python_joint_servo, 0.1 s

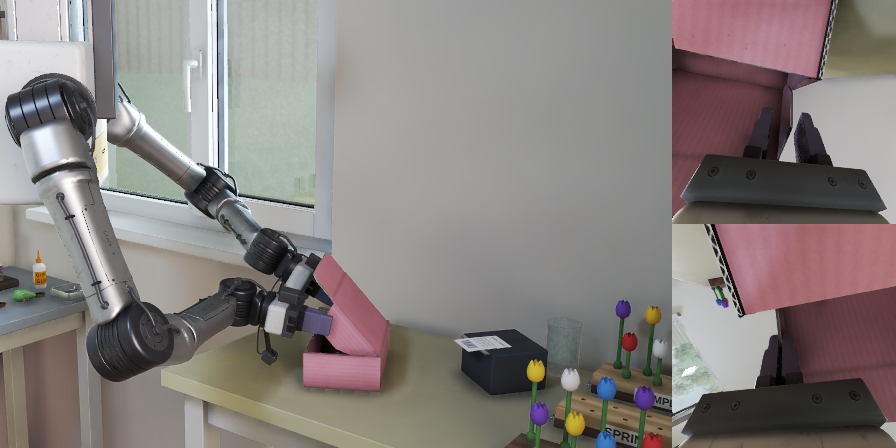R joints 19 26 -63 104 -51 -79 89, 500 -140 1060, 94 -28 -18, 29 96 1, 2. L joints 48 28 -87 100 -10 -58 83, 550 45 1056, 84 -23 -50, 26 97 -1, 30. Torso joints 586. Base. Camera 287 -1632 1573, 15 97 -21, 99 -15 2
right.servo_j([0.338, 0.446, -1.095, 1.809, -0.888, -1.371, 1.550])
right.gripper.move(0.002)
left.servo_j([0.835, 0.494, -1.512, 1.752, -0.180, -1.020, 1.453])
left.gripper.move(0.030)
torso.move(0.586)
base.move(0.000, 0.000, 0.000)

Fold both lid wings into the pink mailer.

right.servo_j([0.338, 0.446, -1.095, 1.808, -0.891, -1.370, 1.554])
right.gripper.move(0.000)
left.servo_j([0.843, 0.515, -1.524, 1.803, -0.166, -1.053, 1.453])
left.gripper.move(0.070)
